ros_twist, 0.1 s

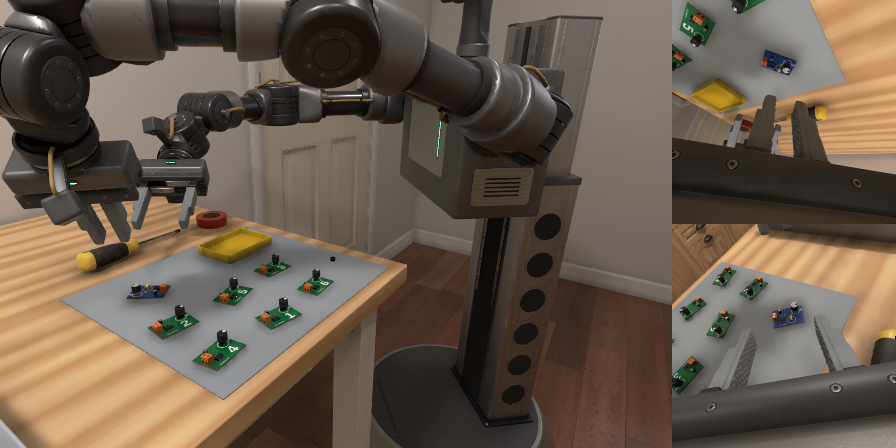R 636 224 83, 6 88 -48, 100 -7 0, 60. L 657 364 118, -1 -51 -86, 100 4 -4, 18. Camera 456 869 306, -14 -93 -35, -99 14 1

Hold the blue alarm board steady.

finished: true
